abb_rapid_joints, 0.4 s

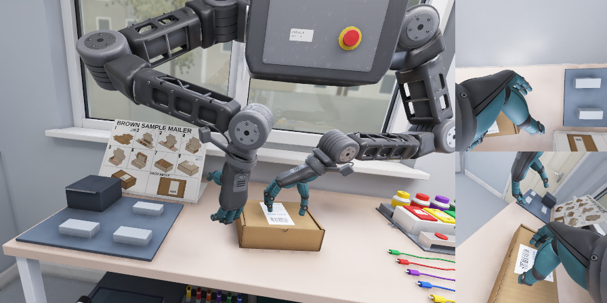R joints 7 39 -116 126 -26 -54 28, -79 4 932, 0 0 -100, 3 100 0, 74, tips 15 2 124, 21 90 126, 4 91 125, -12 90 122. L joints -51 46 -86 119 -62 -91 -44, -160 204 984, 68 47 -56, 47 31 83, 80, tips 15 1 124, 21 -94 125, 4 -94 126, -12 -95 122. Torso joints 565. Base. Camera -611 145 1230, 96 7 -27, 10 -99 9
T_ROB_R: MoveAbsJ [7.0,38.6,-115.8,126.4,-25.6,-54.3,27.9], vmax, fine, tool0;
T_ROB_R: g_MoveTo 73.7;
T_ROB_R: Set_thumb [14.8,1.7,124.4];
T_ROB_R: Set_index [21.0,90.0,125.7];
T_ROB_R: Set_middle [4.0,90.7,125.5];
T_ROB_R: Set_ring [-12.2,89.8,122.4];
T_ROB_L: MoveAbsJ [-50.6,45.9,-86.0,119.3,-62.4,-90.6,-44.0], vmax, fine, tool0;
T_ROB_L: g_MoveTo 80.0;
T_ROB_L: Set_thumb [15.0,1.0,124.2];
T_ROB_L: Set_index [21.2,-94.4,125.5];
T_ROB_L: Set_middle [4.1,-93.7,125.6];
T_ROB_L: Set_ring [-12.5,-94.8,121.5];
Set_torso [564.8];
Set_base [0.0,0.0,0.0];

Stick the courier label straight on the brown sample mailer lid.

T_ROB_R: MoveAbsJ [13.0,56.0,-118.2,135.7,-28.7,-45.6,30.0], vmax, fine, tool0;
T_ROB_R: g_MoveTo 80.7;
T_ROB_R: Set_thumb [14.8,-0.5,124.6];
T_ROB_R: Set_index [20.9,93.8,125.3];
T_ROB_R: Set_middle [4.1,95.0,125.6];
T_ROB_R: Set_ring [-12.2,95.0,121.8];
T_ROB_L: Set_thumb [15.0,0.9,124.3];
T_ROB_L: Set_index [21.2,-94.6,125.4];
T_ROB_L: Set_middle [4.1,-93.9,125.6];
T_ROB_L: Set_ring [-12.4,-95.0,121.5];
Set_base [0.0,-0.1,0.0];
